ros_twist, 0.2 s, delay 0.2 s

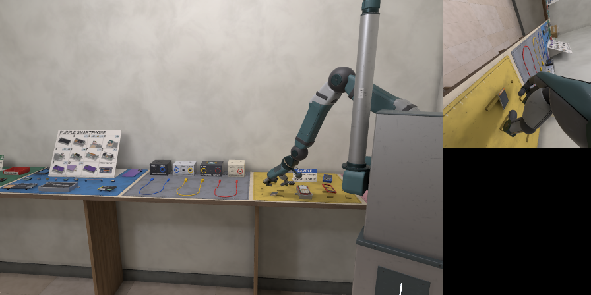R 185 574 896, 47 13 -87, -42 90 -9, 24, tips 17 20 107, 17 74 108, 6 43 74. Base. Camera -1080 -23 1405, 79 58 -22, 59 -81 -1

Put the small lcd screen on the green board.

twist: {linear: {x: -0.003, y: 0.006, z: -0.001}, angular: {x: -0.02, y: 0.03, z: -0.01}}
gripper: {position: 0.024}
thumb: {thumb_x: 0.000, thumb_y: 0.000, thumb_z: 0.000}
index: {index_x: 0.000, index_y: 0.000, index_z: 0.000}
middle: {middle_x: 0.000, middle_y: 0.000, middle_z: 0.000}
cmd_vel: {linear: {x: 0.000, y: 0.000}, angular: {z: 0.00}}
